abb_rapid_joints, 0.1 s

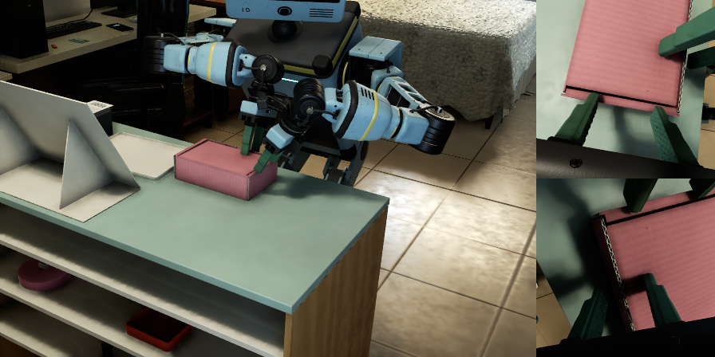R joints 136 1 -88 103 79 -95 12, 454 78 65, 36 -1 -93, 93 0 36, 41. L joints 118 50 -68 105 106 -83 -35, 515 162 78, -2 -49 -87, -100 3 0, 60. Torso joints 260. Base. Camera 1739 851 726, -78 -44 -44, -50 86 3
T_ROB_R: MoveAbsJ [135.6,0.8,-87.9,102.9,79.4,-94.9,11.7], vmax, fine, tool0;
T_ROB_R: g_MoveTo 41.2;
T_ROB_L: MoveAbsJ [117.7,49.7,-68.3,105.5,106.3,-82.5,-35.4], vmax, fine, tool0;
T_ROB_L: g_MoveTo 60.0;
Set_torso [260.2];
Set_base [0.0,0.0,0.0];

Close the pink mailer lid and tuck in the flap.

T_ROB_R: MoveAbsJ [136.8,2.6,-85.9,103.5,81.4,-95.6,10.6], vmax, fine, tool0;
T_ROB_R: g_MoveTo 40.6;
T_ROB_L: MoveAbsJ [122.8,46.1,-69.2,104.1,109.5,-84.1,-27.1], vmax, fine, tool0;
T_ROB_L: g_MoveTo 55.9;
Set_torso [256.0];
Set_base [0.1,0.1,0.0];
